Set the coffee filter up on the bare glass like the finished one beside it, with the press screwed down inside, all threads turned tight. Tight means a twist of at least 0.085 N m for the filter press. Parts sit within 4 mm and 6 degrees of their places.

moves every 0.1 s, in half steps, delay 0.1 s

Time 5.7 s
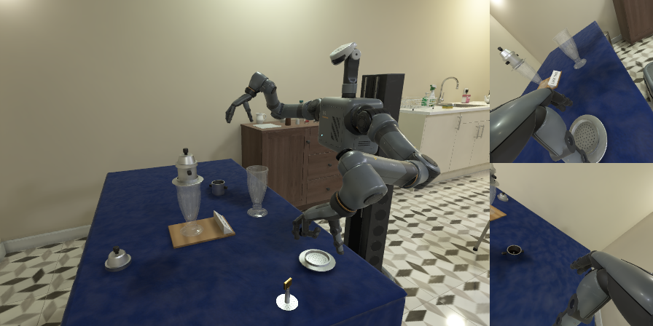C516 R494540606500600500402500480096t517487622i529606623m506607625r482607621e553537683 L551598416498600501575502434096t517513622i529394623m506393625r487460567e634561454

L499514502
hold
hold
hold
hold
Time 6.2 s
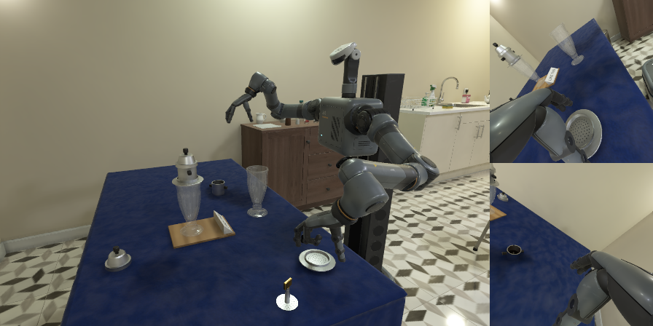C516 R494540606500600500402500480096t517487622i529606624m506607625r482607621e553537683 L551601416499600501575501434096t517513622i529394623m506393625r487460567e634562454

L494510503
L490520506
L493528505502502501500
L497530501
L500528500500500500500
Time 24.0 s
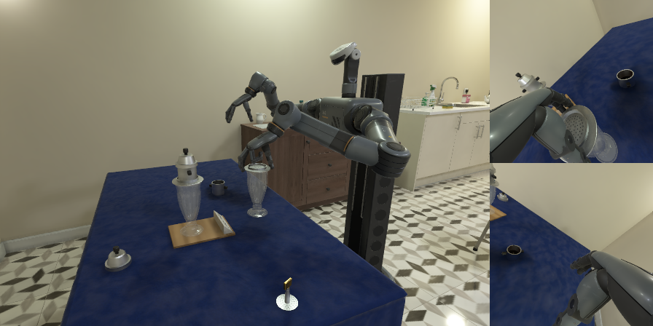C516 R494540606500600500402500480096t517487622i529606624m506607625r482607621e553537683 L512567493499600501598501518092t517509623i528400625m506400624r487459560e610551451

L500496500t500501500i500498500m500498500r500500501
L500482500t500501500i500499501m500498500
L500468500t500502500i500498500m500497500
L502462501t500502499i500496499m500495500r500500502
L500462500r500501504
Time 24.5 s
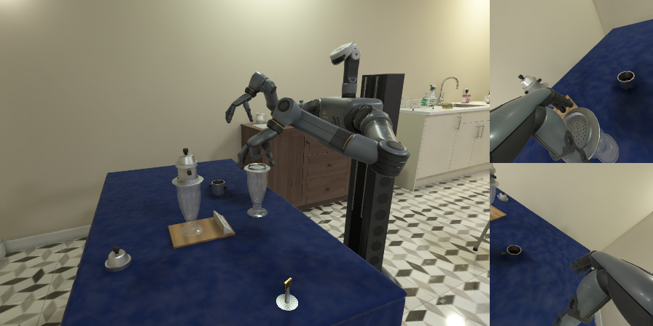C516 R494540606500600500402500480096t517487622i529606623m506607625r482607621e553537683 L512564493499600501598501518096t517511622i529398625m506397624r487459561e608550451

L499476502r500501504
Lr500500503
Lr500500502
hold
hold
hold
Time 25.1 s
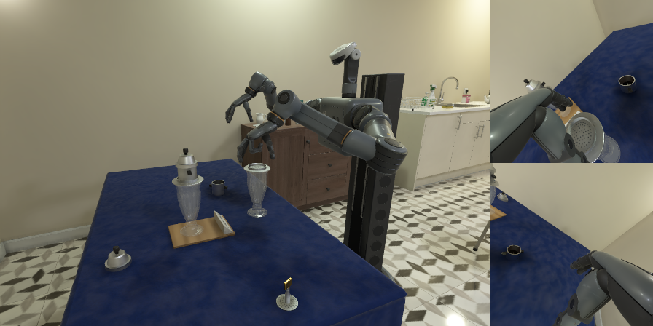C516 R494540606500600500402500480096t517487622i529606624m506607625r482607621e553537683 L512558493499600501598501518096t516513622i529395624m506393624r487460566e606548451

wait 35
L502500476500496500500t500490502i500503501m500504501
L504504450500490500500t500484502i499509501m500510501
L505508419500482500500t500483501i499511500m500513500
L507512395499474502500t500487500i499510499m500511499
L509518382499462502500t500488500i499509499m500511500
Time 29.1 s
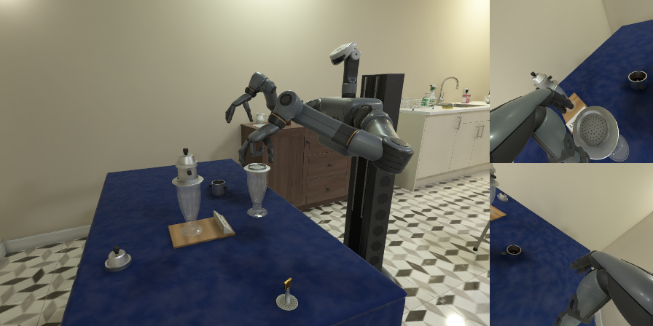C516 R494540606500600500402500480096t517487622i529606623m506607625r482607621e553537683 L513559480499600501596501528074t517496624i528406625m506404625r487460566e615547449

L511524379497450501500t500486500i499512500m500512500
L511528379497436501500i499513500m500512500
L510528380497426501500t500494500i499513500m500512500
L512530381496418500500t500498500i499511500m500512500
L513532384495412502500t500498500i500505500m500507500
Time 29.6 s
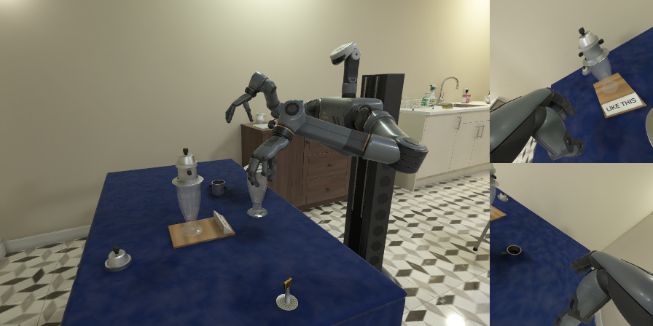C516 R494540606500600500402500480096t517487622i529606624m506607625r482607621e553537683 L516566450498600500572502570043t517481623i526422624m506420624r487460566e620547449

L512534386495408502500i500504500m500505500
L513534384494408499500t500497500m500503500e444508511
R500500500 L514534382494414499500t500499500i500499500m500500501
L514534382494422499500t501492499i500504500m500504499r500500499
L516536383496434498500t500498500i500501500m500501500r500500501
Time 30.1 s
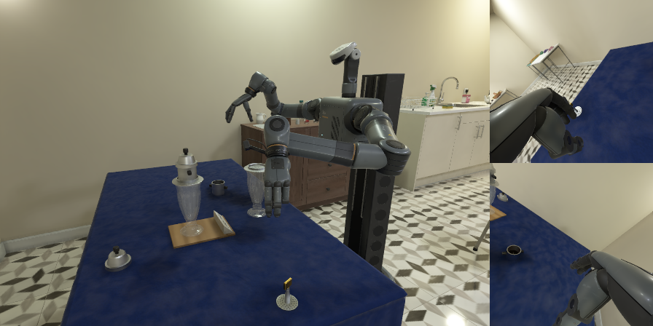C516 R494540606500600500402500480096t517487622i529606624m506607625r482607621e553537683 L520574417500600495496505600033t517479624i526429625m506429625r487460566e608550451

L516534383496446498500t500494499i500503500m500504499r500499500
L514534390496460500500t500502500i500499500m500499500r500500501
L513530400496472500500
L511524426496482500500
L506520455496490500500
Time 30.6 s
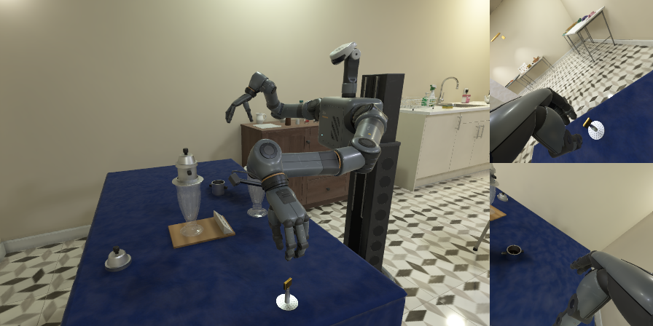C516 R494540606500600500402500480096t517487622i529606623m506607625r482607621e553537683 L524584386504600495451506587028t517476623i526431625m506431624r487460567e588548458

L502528480
L498532495497498501500
L498522499
hold
hold
